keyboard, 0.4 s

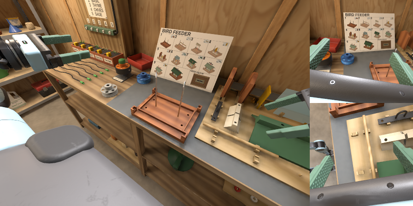R 330 263 215, -50 81 30, 53 2 85, 110. L -243 123 386, 68 9 73, 71 17 -68, 110. Base. Head 34 43. Camera 437, 0 68 73, 100 0 0

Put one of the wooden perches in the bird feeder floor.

R> d18 f6 s1 e1 l2
